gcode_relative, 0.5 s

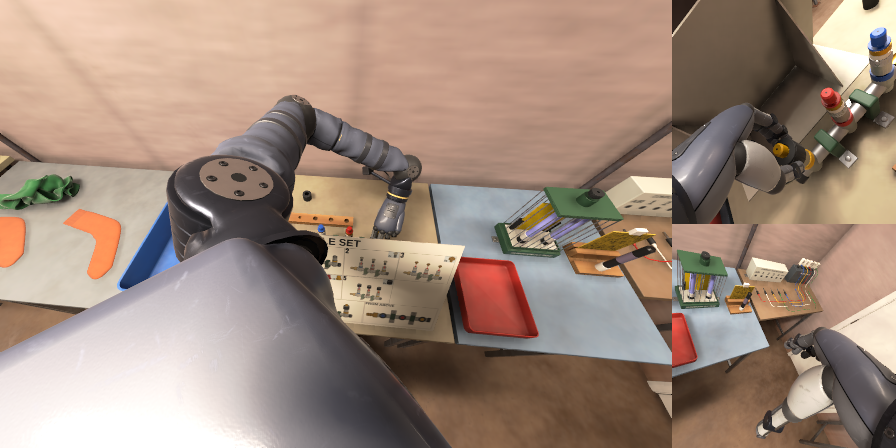R 477 -355 537, 0 0 -100, 100 0 0, 96, tips 15 -12 123, 21 106 124, 4 106 125, -13 107 122, -28 104 102. L 394 274 111, 0 0 -100, 84 55 0, 26, tips 23 -27 124, 22 -69 126, 5 -66 124, -10 -43 56, -22 -42 51. Base. Head 57 58. Camera 89 56 735, 29 44 -85, 83 -55 0

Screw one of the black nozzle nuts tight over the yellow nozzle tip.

T2 G91 G1 X0.4 Y0.1 Z0.1 A-0.1 B0.3 C-4.2 S11.2
T2 M100 (thumb) -2.5 -0.1 -0.5
